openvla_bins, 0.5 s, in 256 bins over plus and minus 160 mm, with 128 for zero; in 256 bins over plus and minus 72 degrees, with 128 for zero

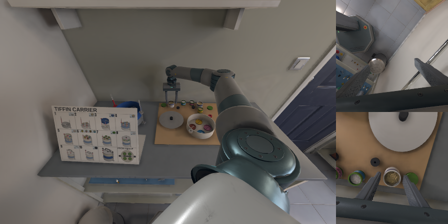R 27 -82 928, 0 75 66, -100 1 -1, 63. L -497 445 -99, 0 75 66, -71 46 -53, 128. Base. Head -45 41. Camera 1463, 0 -75 -66

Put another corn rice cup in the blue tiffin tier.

128 131 131 128 128 128 126 128 128 128 128 128 128 255 128 128 128 128 128
